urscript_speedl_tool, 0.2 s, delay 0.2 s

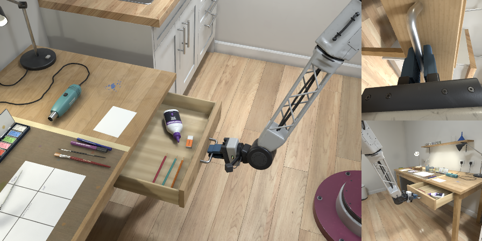R 110 1115 1046, -91 26 31, -25 -97 8, 10. Camera 1148, 0 68 74, 100 1 0

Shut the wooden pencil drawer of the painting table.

speedl(in_tool([0.003, 0.056, 0.206, 0.00, 0.00, 0.00]), a=5)
rq_move(255)
